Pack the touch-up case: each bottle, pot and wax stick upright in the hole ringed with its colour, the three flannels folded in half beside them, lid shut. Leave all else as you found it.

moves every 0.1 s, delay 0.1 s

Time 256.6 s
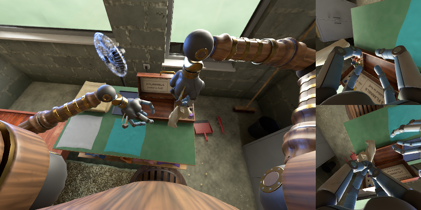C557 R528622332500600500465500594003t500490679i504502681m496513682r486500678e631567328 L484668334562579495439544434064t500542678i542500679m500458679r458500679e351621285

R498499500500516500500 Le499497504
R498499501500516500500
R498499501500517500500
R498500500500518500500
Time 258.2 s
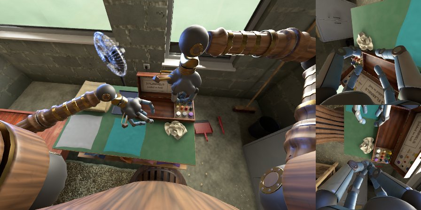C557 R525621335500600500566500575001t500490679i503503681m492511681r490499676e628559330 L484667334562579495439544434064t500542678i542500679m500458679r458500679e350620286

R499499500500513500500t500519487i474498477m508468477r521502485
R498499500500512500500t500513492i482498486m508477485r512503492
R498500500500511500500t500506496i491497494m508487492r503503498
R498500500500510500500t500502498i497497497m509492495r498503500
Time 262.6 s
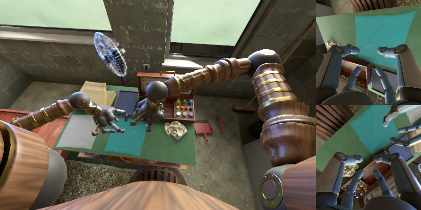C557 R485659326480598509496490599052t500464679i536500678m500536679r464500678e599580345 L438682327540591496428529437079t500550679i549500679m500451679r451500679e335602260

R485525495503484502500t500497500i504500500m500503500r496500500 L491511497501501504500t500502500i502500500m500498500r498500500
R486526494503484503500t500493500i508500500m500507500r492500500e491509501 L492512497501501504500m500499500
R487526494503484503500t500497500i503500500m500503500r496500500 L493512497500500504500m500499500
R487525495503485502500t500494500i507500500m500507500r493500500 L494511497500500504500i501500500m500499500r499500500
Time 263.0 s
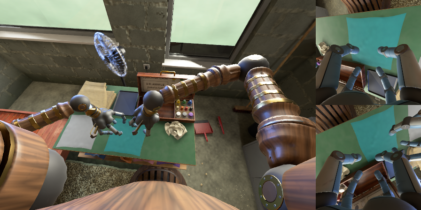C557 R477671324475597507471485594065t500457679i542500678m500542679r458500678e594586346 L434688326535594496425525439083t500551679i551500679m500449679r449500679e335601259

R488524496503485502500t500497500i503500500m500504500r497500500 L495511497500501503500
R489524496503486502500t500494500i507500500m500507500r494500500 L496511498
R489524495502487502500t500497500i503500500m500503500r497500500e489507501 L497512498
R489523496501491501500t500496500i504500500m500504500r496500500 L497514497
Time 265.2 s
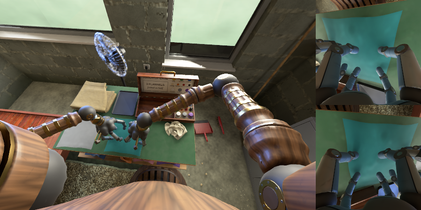C557 R462710319469595504443479579085t500448679i552500679m500552679r448500678e578608343 L429710324531595495424522439084t500552679i552500679m500448679r448500679e338609257

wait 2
L501500499
R500501500
L501500499
R501501499 L501501499
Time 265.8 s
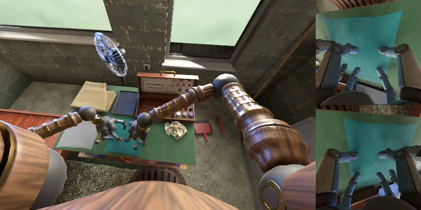C557 R462710320469595504443479579085t500448679i552500679m500552679r448500678e578608343 L429710324531595495424522439084t500552679i552500679m500448679r448500679e338610257

hold
R500501499
Rt500504500i496500500m500495500r504500500 Lt500494500i494500500m500505500r506500500
R502500499 L500500499
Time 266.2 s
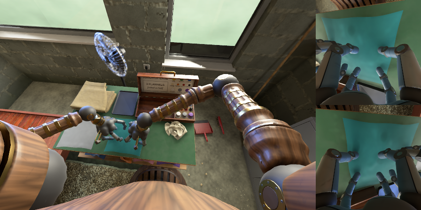C557 R462710320469595504443479579085t500448679i552500679m500552679r448500678e577608343 L429710324531595495424522439084t500552679i552500679m500448679r448500679e338610257

R503500499t500504500i496500500 L499500499t500494500i494500500m500505500r506500500
R502501499t500504500i496500500m500495500r504500500 L499500499t500494500i494500500m500505500r506500500
R502501499t500504500i496500500m500496500 L499500500t500494500i494500500m500505500r506500500
R503500499t500504500i496500500m500496500r504500500 L499500500t500494500i494500500m500505500r506500500
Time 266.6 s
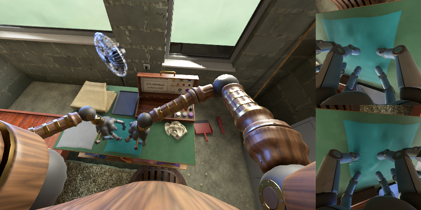C557 R462711319469595504443479579075t500453678i548500679m500547679r452500678e578608343 L429711324531595495424522439071t500544679i545500679m500453679r455500679e338610257

R503501499t500504500i496500500m500495500r504500500 L499500499t500494500i494500500m500505500r506500500
Rt500504500i496500500 L499500499t500494500i494500500m500505500r506500500
R502501499t500504500i496500500m500496500r504500500 Lt500494500i494500500m500505500r506500500
R502501499t500504500i496500500m500495500 L499500500t500494500i494500500m500506500r506500500
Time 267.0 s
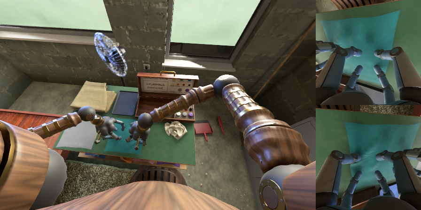C557 R463711319469595503443479579064t500458678i543500679m500542679r457500678e579608342 L428711325531595495424522439057t500537679i538500679m500459679r462500679e338609257

R502501499t500504500i496500500r504500500 Lt500494500i494500500m500506500r506500500
R502501499t500504500i496500500m500495500 L499500499t500494500i494500500m500506500r507500500
R502501499t500504500i496500500m500495500r503500500 L499500499t500494499i494500499m500506499r507500499
R502501498i496500500m500495500r503500500 L499500499t500494499i494500499m500506499r507500499
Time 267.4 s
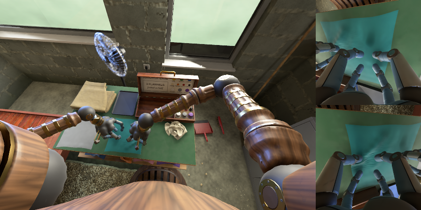C557 R463711319469595504443479579054t500463678i538500679m500537679r460500678e579609342 L427711325531595495424522439043t500529679i531500679m500466679r469500680e338609257

R503501498t500503501i496500500m500495500r503499501 L499500499t500494500i494500500m500505500r506500500
R503502499t500503501i496500500m500495500r503499501 L499500499i495500500m500504500r505500500
Rt500503501i496500500m500495500r503499501 L499500500t500496500i495500500m500504500r505500500
R502502499t500504500i496500500m500495500r504499500 L499500500t500495500i494500500m500505500r506500500
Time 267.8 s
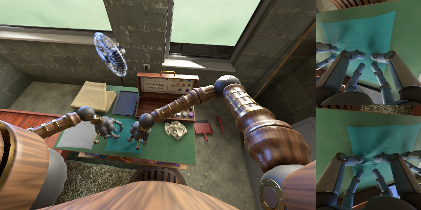C557 R464712319469595504443479579044t500468678i534500679m500531679r464501678e580609342 L427711325531595495424522439030t500522679i525500679m500472679r476500679e338609257

R503502499t500505500i495500500m500495500r505499500 L499500499t500495500i495500500m500505500r506500500
Rt500504500i495500500m500495500 L499500499t500495500i494500500m500505500r506500500
R502501498t500504500i495500500m500495500r504498500 L499499499t500495500i494500500m500505500r506500500
R502501498t500504500i495500500m500495500r504498500 L499499500t500495500i494500500m500505500r506500500
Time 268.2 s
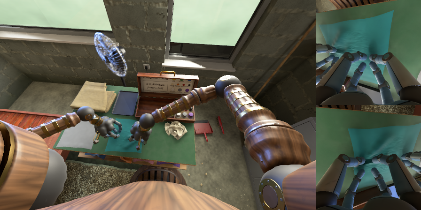C557 R465712319470595504443479579032t500473678i529500679m500525679r469502678e580609342 L426712325531595495424522439019t500516679i519500679m500477679r483500679e338609256

R502501499t500504501i495500500m500495500r504498501 L499500500t500495500i494500499m500505500r507500499
R502501499t500504501i495500500m500495500r504499501 L499500499t500495500i494500499m500505500r507500499
R503501499t500504501i495500500m500494500r504499501 L499500499t500494500i494500500m500505500r507500499
Rt500505500i495500500m500494500r505499500 L499500499i494500499m500506500r506501499
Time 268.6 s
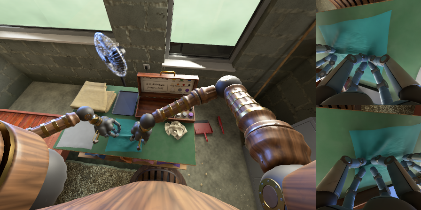C557 R466712319470595504443479579022t500478679i523500679m500520679r474501679e581609342 L425712325531595495424522439009t500511680i513500679m500483679r488499680e338609256

R502501498t500505500i495500500m500494500r505498500 L499501499t500495499i493500500m500506500r506501499
R502501498t500505500i495500500m500494500r505498500 Lt500492499i490501500m500507499r510501499
R502501498t500505500i494500500m500494499r505498500 L500501499t500491499i489501499m500508499
R502501499t500505500i494500500m500493499r505498500 L499502499m500510500
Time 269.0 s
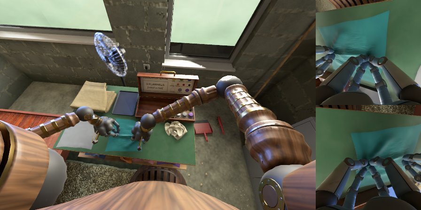C557 R466712319469595504443479579009t500485679i518500679m500513680r479502679e582609342 L424712325531595495424522439004t500510682i512499683m500486681r490499682e338608256

R502501499t500506500i494500500m500493500r505498500 Lm499512499
Rt500502500i493501499m500491501r506498500 L499502500t500492496m499513496
R501502500t500501499i492501498m500490499r506498499 L499501500t500482491i477502488m499524484r522503488
Ri491501500r508498499 Lt500472484i463502477m499536473r536503478
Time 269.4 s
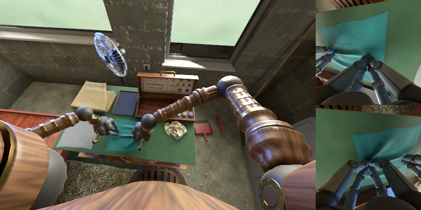C557 R467712319469595503443479579003t500488680i513499681m500510682r483502680e582609342 L424712325531595495424522439003t500509683i510498684m501486685r491497683e337608256

Ri490501500m501492497r503498499 Lt500466479i454501468m499543464r545502468
Rt500501499i489501498 Lt500466479i455502469m499543466
Rt500511494i482501487m501481490r515498491 Lm499543467
R501502499t500520488i469501476m501466480r528498482
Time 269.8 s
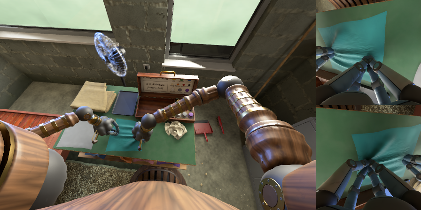C557 R467712319469595504443478579002t500487680i511499684m499508683r485502681e583609342 L424712325531595495424522439002t500508683i508497683m501486683r493497682e338608256

Rt500526482i461501466m502456469r538498472
Rt500525483i462502469r537498473
hold
hold
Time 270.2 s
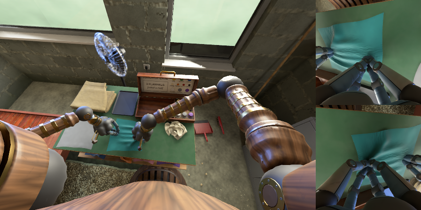C557 R467712319469595504443478579000t500488679i509498681m498505682r486501680e583609341 L424712325531595495424522439002t500508683i508497683m501486683r493497682e338608256

hold
hold
R500500499 L501498499
R500499499 L501495499t500468480i457503470m499542469r542503470
R499498500 L501493499t500476485i467503479m499533477r532503480
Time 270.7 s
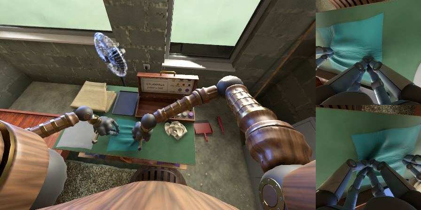C557 R467712319469595504443479579000t500488679i509498681m499505681r486500680e583609341 L424712325531595495424522439002t500508683i508497683m501486683r493497682e337608256

R499498500m501459471 L501493499t500488492i482503489m499521488r517503490
R499497499t500521487i469503477m501467478r529500480 L501495499501500501500t500502497i504503498m499504495r495503498
R499496499t500515492i477503485m501476487r521500488 L501497499t500500498i499502497m499508496r500503497
R499496499t500513493i479503487m501479489r518500490 L501498499500499501500t500502497i502501496m499502497r493502499
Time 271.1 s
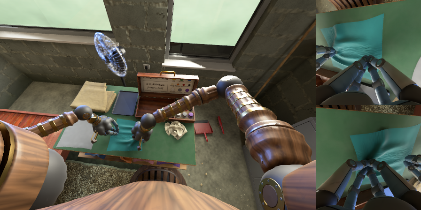C557 R466712319469595504443479579000t500488679i510497681m499505681r487500679e582609342 L424709325531595496424522439004t500510682i510499683m501486682r491498683e337607255

R499496499 L501499499500499502500t500497497i497500497m499505498r502501497
R499495500r519499489 Lt500502497i502500497m500499497r497501497
R499495500r519499489 L502500499500500502500t500499498i499500498m500502498r501500498
R499496499 Lt500505499i505500499m500496499r496500499
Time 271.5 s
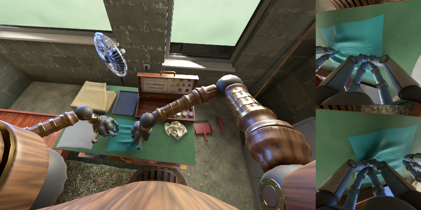C557 R466710319469595504443478579000t500488679i510498681m499506682r486501680e582608342 L424709325529596496424521438005t500512680i512500680m500487680r488500680e337607256

R499496499 L502499499501500502500t500502500i502500500m500498500r498500500
R500495500 L502499499501500502500t500507500i507500500m500493500r493500500
R500495500 L503500498500499502500t500502500i502500500m500498500r497500500
R499496499 L503500499500499502500t500507500i507500500m500493500r493500500
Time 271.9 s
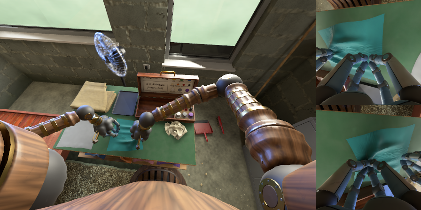C557 R465708319469595504443479579000t500488679i510498681m499506682r486501680e581607342 L424709325526596497423519438012t500516679i516500679m500484679r484500679e337607257

R499495499 L503499499501500502500t500502500i503500500m500498500r498500500
R499495500 L503499499501500502500t500507500i508500500m500492500r493500500
R499495500 L504500498500500502500t500502500i503500500m500497500r497500500
R499496499 L504500498500499502500t500507500i507500500m500492500r492500500
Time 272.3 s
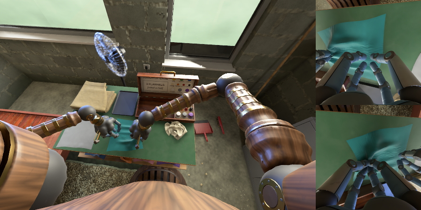C557 R464706320469595504443478579000t500488679i510498681m499506682r486501680e581606343 L425709325523597498423517438022t500522679i521500679m500479679r479500679e338608258

R500496499e498494503 L504500499500499502500t500502500i502500500m500497500r497500500
R500495499e498494503 L503500499501500502500t500507500i507500500m500493500r493500500
R500495500 L503499499501500502500t500502500i503500500m500497500r497500500
R499496500 L503499499500500502500t500507500i508500500m500493500r493500500
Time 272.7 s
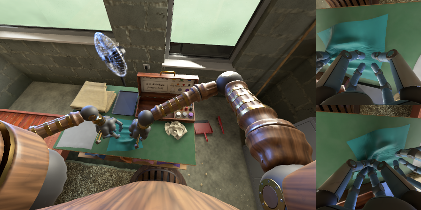C557 R464704320469595504443479579000t500488679i510498681m499506682r486501680e580604344 L427709325521598498423515437034t500527679i526500679m500473679r473500679e338609260

R499496499 L503500499t500502500i503500500m500497500r497500500
R500497499 L503500499500500501500t500507500i507500500m500493500r493500500
R500497499 L503500499501499502500t500502500i503500500m500497500r497500500
R500497500 L503500499t500507500i508500500m500493500r492500500
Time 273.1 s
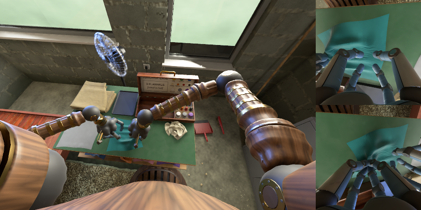C557 R463702320469595504443479579000t500488679i510498681m499506682r486501680e580604344 L427709325518598498423513437045t500533679i532500679m500468679r468500679e339610261

R500497499 L503499498500500501500t500511500i511500500m500489500r489500500
Lt500512500i512500500m500488500r488500500
hold
hold
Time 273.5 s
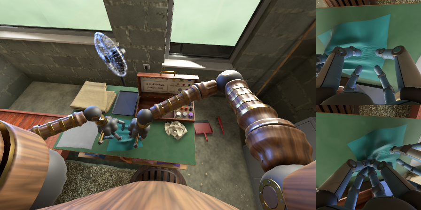C557 R463701320469595504443479579000t500488679i510498681m499506682r486501680e580603344 L428709324517599499423512437067t500544679i543500679m500457679r457500679e339611262

hold
R500501499 L500501500500500501500
R499503500 L500502500501500503500t500499500i499500500m500501500
R499504500 L500502499501500504500t500496499i494500499m500506499r505500499
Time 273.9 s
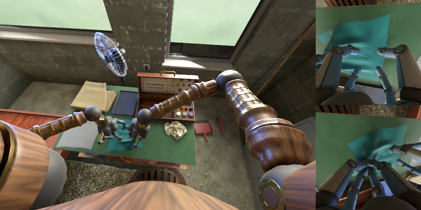C557 R463702320469595504443479579000t500488679i510498681m499506682r486501680e580603344 L428709325516599499423512437075t500547679i547500679m500453679r453500679e339611263

R499504499 L499502499501500505500t500498500i498500500m500501500r502500500
R498505498 L499502500500500506500t500497499i497500499m500504499r504500499
R498505499 L499502500500500506500t500501500i501500500m500499500r499500500
R498505500 L498503500501500506500
